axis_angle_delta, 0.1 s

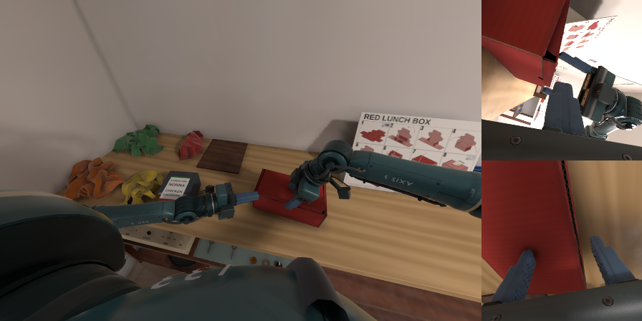R 459 -19 905, 8 28 -96, -100 -1 -8, 67. L 409 92 916, 59 -81 -8, 13 -1 99, 0. Base. Head 20 42. Camera 108 29 1342, 70 25 -67, 34 -94 0

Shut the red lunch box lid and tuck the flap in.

right position: 0.0 0.0 -0.6; rotation: -0.06 1.00 0.00 6.6; gripper: 6.6
left position: -2.1 2.8 1.9; rotation: -0.90 0.04 -0.42 0.2
base: 0.0 0.0 0.0
head: 0.1 0.0
